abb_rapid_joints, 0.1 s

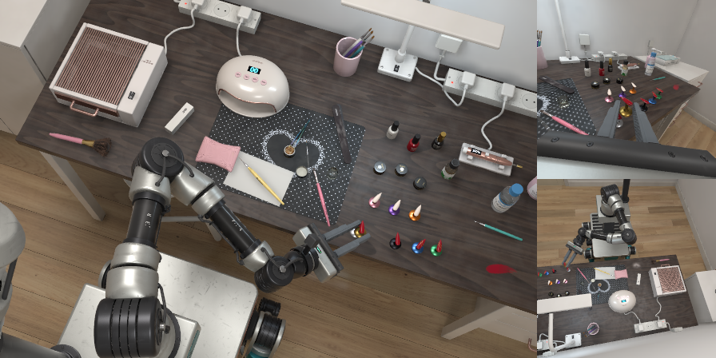R joints -21 96 -64 134 3 -74 -99, 432 -379 72, 71 -59 -39, -64 -77 0, 29. Torso joints 152. Camera -59 -286 1537, 35 10 -93, 32 -95 2
MoveAbsJ [-20.5,96.3,-63.7,133.7,2.9,-73.6,-98.6], vmax, fine, tool0;
g_MoveTo 28.6;
Set_torso [152.3];

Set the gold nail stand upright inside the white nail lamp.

MoveAbsJ [-28.0,95.2,-62.6,136.4,3.3,-76.4,-100.2], vmax, fine, tool0;
g_MoveTo 22.7;
